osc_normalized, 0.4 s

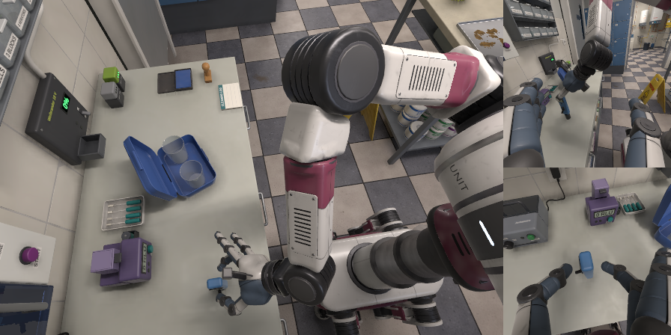R 575 -9 181, 71 -9 -70, -13 -99 0, 44, tips 0 -32 145, 23 100 132, 0 30 146, -23 102 129. L 402 172 319, 24 -96 -17, -96 -21 -20, 126, tips 0 76 145, 23 -74 147, 0 -74 147, -23 -74 147. Camera 500 29 818, -5 -44 -90, -99 15 -2

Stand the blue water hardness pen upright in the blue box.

[0.082, -0.016, -0.151, 0.000, 0.000, 0.000, 0.36, 0.000, 0.004, 0.000, 0.000, -0.002, -0.002, 0.000, 0.000, 0.000, 0.000, 0.000, 0.007, 0.000, 0.000, 0.000, 0.000, 0.000, 0.000, -1.00, 0.000, 0.000, 0.000, 0.000, 0.000, 0.000, 0.000, 0.000, 0.000, 0.000, 0.000, 0.000]
